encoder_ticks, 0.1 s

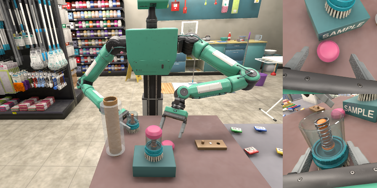R joints -8 45 -34 118 -90 22 -64, 410 -103 36, 43 85 -29, 89 -46 -1, 75. L joints 57 45 -88 121 -156 60 61, 538 101 79, 58 -30 -76, -47 -89 0, 93. Torso joints 875. Camera 1229 32 573, -92 -9 -38, -9 100 -3
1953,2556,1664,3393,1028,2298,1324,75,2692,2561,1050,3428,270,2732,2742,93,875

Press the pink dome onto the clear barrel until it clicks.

1953,2557,1664,3393,1028,2298,1325,70,2688,2556,1050,3418,266,2726,2741,93,875
